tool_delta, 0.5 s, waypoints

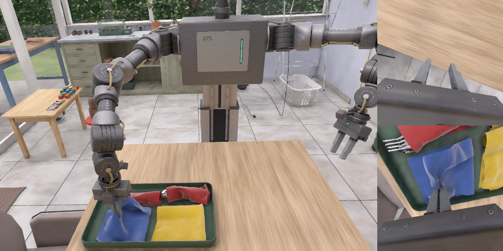R -267 674 651, 0 100 0, 100 0 -6, 3. L 505 555 782, -34 93 -16, -14 12 98, 41. Base. Camera 756, -2 48 88, 100 4 0

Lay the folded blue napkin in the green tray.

R496475512500483500501 L500500500 B500500500
